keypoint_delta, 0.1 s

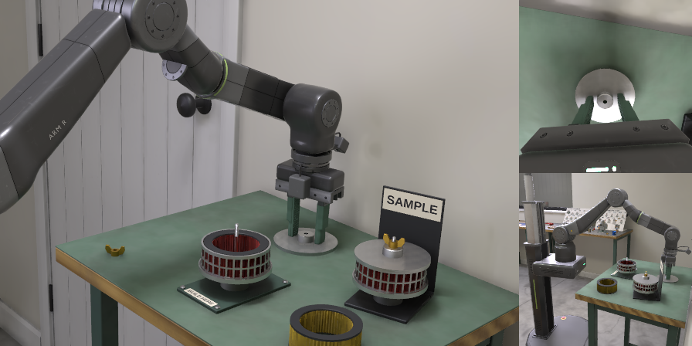R 106 557 1349, 0 100 0, 83 0 -56, 43. Base. Camera 577, 1 32 95, 100 -4 0

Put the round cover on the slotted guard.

R500500501533500477467500521 B500500500
